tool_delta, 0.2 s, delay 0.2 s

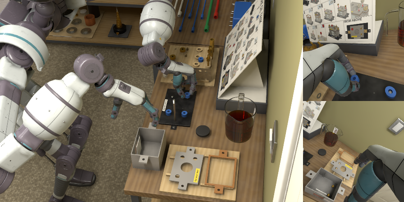R -142 1120 1082, 0 100 0, 98 0 -20, 119, tips 21 -14 152, 30 130 154, 6 130 155. L 50 1343 1424, 10 98 -19, -88 0 -48, 7, tips 22 -39 153, 24 -78 155, 9 -55 81. Base. Camera 2238, -5 70 72, 100 7 0

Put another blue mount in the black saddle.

R500500500t500500500 L499498507501499500493t501494499i501506499m500500500 B500500500
